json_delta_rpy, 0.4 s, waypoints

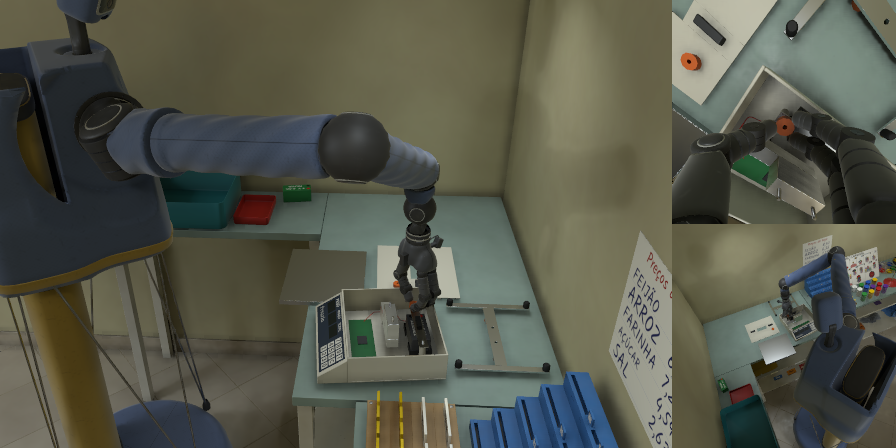R 682 -472 89, 0 0 -100, 15 -99 0, 16, tips 0 -20 176, 15 19 177, -15 18 178. Base. Camera -79 -1553 1048, 39 78 -49, 89 -45 -1

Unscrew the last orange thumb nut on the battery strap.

{"arm": {"position": {"x": 1.6, "y": -0.1, "z": 0.2}, "rotation": {"roll": 0.1, "pitch": 0.1, "yaw": -41.1}, "grip": 0.14, "thumb": {"thumb_x": 0.0, "thumb_y": -3.2, "thumb_z": 1.0}, "index": {"index_x": 0.0, "index_y": 1.8, "index_z": 0.9}, "middle": {"middle_x": 0.0, "middle_y": 4.3, "middle_z": 0.2}}, "base": {"forward": 0.5, "left": -0.3, "turn_left": 0.0}}
